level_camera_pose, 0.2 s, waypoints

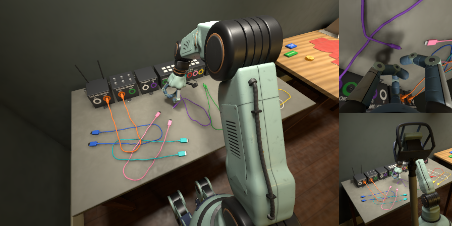R 18 536 510, -17 97 -16, -70 -24 -68, 23, tips 0 20 113, 17 10 133, -16 10 133. Base. Camera 589, 0 79 61, 100 0 0
R505634378483597484430476432023t500500500i500500500m500500500 B500500500

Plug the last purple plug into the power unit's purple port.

R505634377483597484430476432028t500508489m500501500
